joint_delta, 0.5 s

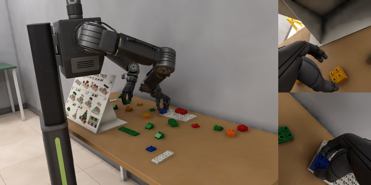R joints 69 6 -116 85 26 -58 94, 476 74 25, 1 -1 -100, 95 30 1, 25, tips 13 17 104, 21 55 105, 6 55 105, -8 36 47, -19 36 42. L joints 72 61 -110 103 112 -63 -109, 330 244 61, 0 0 -100, 73 68 0, 56, tips 13 -5 105, 20 -73 106, 5 -74 105, -8 -33 55, -18 -33 50. Torso joints 768. Base. Camera -146 -1202 506, 35 90 -25, 92 -38 -8

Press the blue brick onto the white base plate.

R489495497480494512498485t504535486i497483494m499484493r500499501l500500500 L500498501496503498497501t500500500i500501500m500500500r500500499l500500501 B500500500
